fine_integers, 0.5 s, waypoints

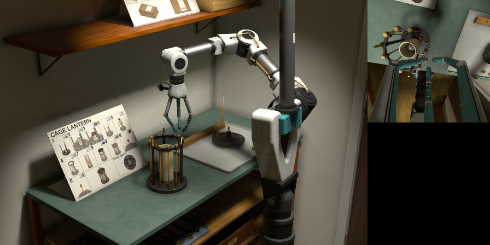R 483 7 238, -3 -3 -100, -36 -93 4, 23, tips 0 -18 200, 16 9 200, -16 9 200. Base. Camera -777 1592 1108, 57 -73 -38, -79 -61 0
48308,734,23823,30562,-5729,-378,2310,0,-1766,19952,1563,907,19955,-1574,896,19985,0,0,0

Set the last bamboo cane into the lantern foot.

53924,-19138,25089,31132,-2735,-290,2381,0,-1790,19950,1568,923,19952,-1598,914,19982,-1,-22,4
